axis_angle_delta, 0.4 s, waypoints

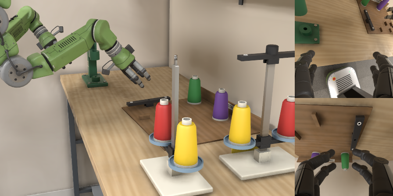R 522 -190 134, 64 -5 -77, 6 100 -1, 38, tips 18 -27 147, 18 27 146, -18 27 146, -18 -27 146. L 345 200 146, 45 -47 -76, -32 -88 35, 126, tips 18 74 147, 18 -74 147, -18 -74 147, -18 74 147. Base. Camera -117 -1440 516, 45 84 -31, 88 -47 -1

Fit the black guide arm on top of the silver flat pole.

right position: 3.7 4.3 -6.1; rotation: 0.97 -0.25 -0.06 0.4; gripper: 3.8; index: 0.0 0.0 0.0; middle: 0.0 0.1 0.0; ring: 0.0 0.0 0.0
left position: 0.0 0.0 0.0
base: 0.0 0.0 0.0
